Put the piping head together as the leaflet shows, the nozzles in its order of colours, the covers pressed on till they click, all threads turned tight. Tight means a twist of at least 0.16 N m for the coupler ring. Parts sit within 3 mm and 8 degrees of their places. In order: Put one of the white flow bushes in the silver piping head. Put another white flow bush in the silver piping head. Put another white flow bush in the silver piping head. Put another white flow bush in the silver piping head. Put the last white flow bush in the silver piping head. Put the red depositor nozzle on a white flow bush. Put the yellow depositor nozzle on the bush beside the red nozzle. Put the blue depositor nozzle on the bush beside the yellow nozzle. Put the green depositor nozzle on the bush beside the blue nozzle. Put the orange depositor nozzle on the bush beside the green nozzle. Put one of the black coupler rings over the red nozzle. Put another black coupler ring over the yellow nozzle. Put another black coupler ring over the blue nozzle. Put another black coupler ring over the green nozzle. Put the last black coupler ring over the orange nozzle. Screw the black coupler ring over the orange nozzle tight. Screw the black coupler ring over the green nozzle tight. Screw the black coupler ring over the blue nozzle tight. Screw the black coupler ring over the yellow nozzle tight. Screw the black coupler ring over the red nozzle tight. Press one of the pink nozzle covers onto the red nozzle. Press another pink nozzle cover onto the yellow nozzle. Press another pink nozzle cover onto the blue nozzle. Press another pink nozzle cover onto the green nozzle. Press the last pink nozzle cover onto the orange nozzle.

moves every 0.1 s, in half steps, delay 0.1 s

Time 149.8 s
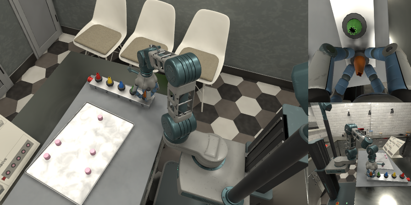C553 R501729441500600499599500516036t500473657i528500657m500528658r472500658e530628386

hold
hold
hold
R501488502500480500500t500502500i497500499m500496499r503500499
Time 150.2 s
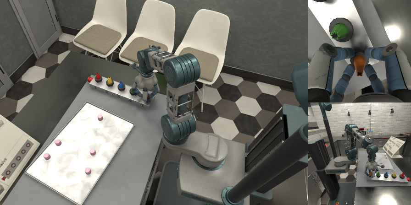C553 R501729441500600500600500492036t500472657i528500657m500527658r473500658e529628385

R501478502500456500500t500499500i499500500m500501500r499500500
R500482500500426500500t500497500i503500500m500503500r497500500
R500494500500404500500t500490500i510500500m500511500r489500500
R500500500500394500500i509500500r491500500
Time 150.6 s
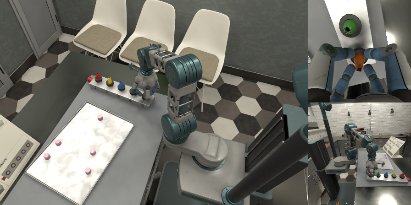C553 R502726441500600500597500524036t500472657i527500657m500527657r472500657e531627384

R500500500498394501500
R500500500498394501500i503500501m500503500
R500500500500392500500
R500500500500392500500
